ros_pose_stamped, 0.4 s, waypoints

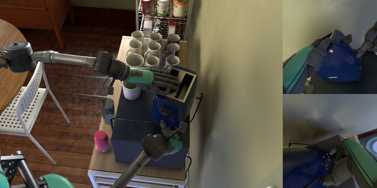R 623 -278 272, 53 72 -45, 32 -66 -68, 45, tips 15 4 124, 15 84 125, 6 43 74, -10 40 66, -21 39 59. L 631 -156 356, 27 -23 -94, -73 59 -35, 31, tips 55 -104 75, 27 -145 95, 5 -155 101, -18 -146 96, -40 -123 85. Camera 241 -588 1105, 38 48 -79, 79 -62 0
right_pose: {position: {x: 0.6233, y: -0.2776, z: 0.2720}, orientation: {x: -0.851, y: -0.030, z: -0.324, w: 0.412}}
right_gripper: {position: 0.0446}
right_thumb: {thumb_x: 0.0151, thumb_y: 0.0041, thumb_z: 0.1243}
right_index: {index_x: 0.0151, index_y: 0.0844, index_z: 0.1252}
right_middle: {middle_x: 0.0064, middle_y: 0.0432, middle_z: 0.0744}
right_ring: {ring_x: -0.0101, ring_y: 0.0403, ring_z: 0.0659}
right_little: {little_x: -0.0210, little_y: 0.0389, little_z: 0.0594}
left_pose: {position: {x: 0.6312, y: -0.1559, z: 0.3558}, orientation: {x: -0.422, y: 0.889, z: -0.163, w: 0.075}}
left_gripper: {position: 0.0310}
left_thumb: {thumb_x: 0.0553, thumb_y: -0.1036, thumb_z: 0.0748}
left_index: {index_x: 0.0268, index_y: -0.1445, index_z: 0.0953}
left_middle: {middle_x: 0.0047, middle_y: -0.1546, middle_z: 0.1008}
left_ring: {ring_x: -0.0177, ring_y: -0.1459, ring_z: 0.0965}
left_little: {little_x: -0.0401, little_y: -0.1233, little_z: 0.0848}

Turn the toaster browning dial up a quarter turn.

right_pose: {position: {x: 0.6120, y: -0.2835, z: 0.2706}, orientation: {x: -0.861, y: -0.046, z: -0.332, w: 0.383}}
right_gripper: {position: 0.0426}
right_thumb: {thumb_x: 0.0147, thumb_y: 0.0081, thumb_z: 0.1248}
right_index: {index_x: 0.0141, index_y: 0.0882, index_z: 0.1262}
right_middle: {middle_x: 0.0065, middle_y: 0.0433, middle_z: 0.0737}
right_ring: {ring_x: -0.0102, ring_y: 0.0400, ring_z: 0.0661}
right_little: {little_x: -0.0210, little_y: 0.0395, little_z: 0.0594}
left_pose: {position: {x: 0.6307, y: -0.1543, z: 0.3578}, orientation: {x: -0.424, y: 0.892, z: -0.141, w: 0.063}}
left_gripper: {position: 0.0138}
left_index: {index_x: 0.0268, index_y: -0.1427, index_z: 0.0976}
left_middle: {middle_x: 0.0047, middle_y: -0.1377, middle_z: 0.1167}
left_ring: {ring_x: -0.0170, ring_y: -0.1432, ring_z: 0.0996}
left_little: {little_x: -0.0402, little_y: -0.1231, little_z: 0.0849}
